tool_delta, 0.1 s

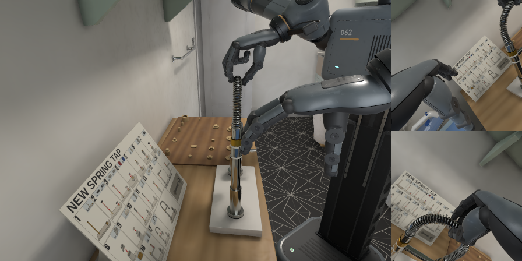R 101 141 609, -30 95 5, -94 -31 13, 17, tips 16 29 123, 25 62 125, 6 62 125, -14 43 56. L 127 183 299, -24 97 10, 89 26 -38, 96, tips 17 13 122, 29 -106 123, 6 -107 125, -18 -107 121. Base. Camera 570, -3 42 91, 100 6 0

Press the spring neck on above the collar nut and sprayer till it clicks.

R501500500500500500501t500500500i500501500m500501500r500499500 L499500501 B500500500
